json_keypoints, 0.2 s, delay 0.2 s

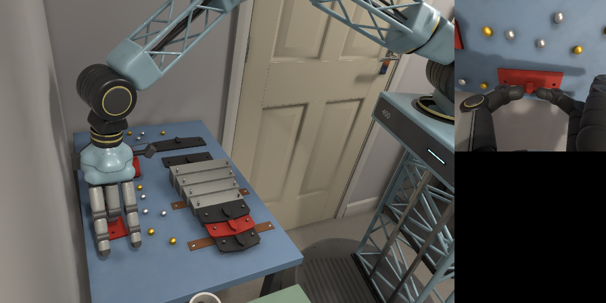R 881 106 30, 8 3 -100, -37 93 0, 19, tips 0 -23 158, 30 121 160, 0 20 159, -30 124 158. Camera 743 665 555, -17 -83 -54, -99 13 11
{"arm": {"points": [871.7, 102.6, 149.5, 888.4, 87.8, 29.9, 873.6, 124.3, 29.8], "thumb": [0.0, -23.0, 157.7], "index": [30.3, 121.5, 159.9], "middle": [0.0, 19.7, 159.4], "ring": [-30.3, 123.9, 157.7]}}

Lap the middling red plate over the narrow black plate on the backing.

{"arm": {"points": [872.3, 102.3, 128.1, 887.5, 90.6, 8.6, 875.4, 120.6, 8.5], "thumb": [0.0, -18.1, 158.2], "index": [30.3, 124.4, 157.0], "middle": [0.0, 15.0, 160.6], "ring": [-30.3, 124.6, 156.7]}}
